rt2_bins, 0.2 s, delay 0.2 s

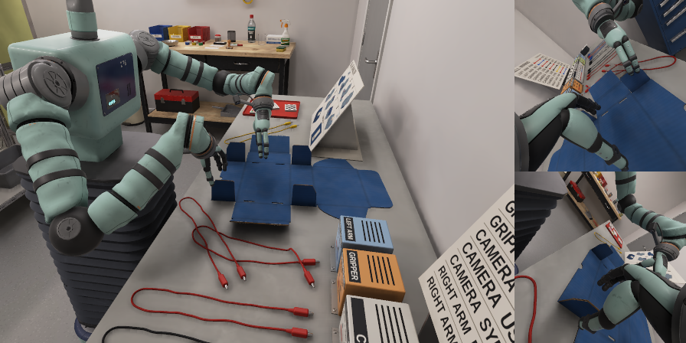R 384 -101 90, 15 6 -99, 14 99 8, 58, tips 13 4 105, 17 75 106, 3 74 105. L 487 30 112, 1 -6 -100, -25 97 -6, 81, tips 13 9 104, 18 -87 105, 3 -88 105. Base. Camera 584 -822 532, -11 86 -50, 99 13 1

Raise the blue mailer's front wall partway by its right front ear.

0 128 128 118 128 128 128 174 128 132 128 129 124 128 128 125 128 132 126 97 129 128 127 0 128 128 128 128 128 128 128 128 128 128 128 128
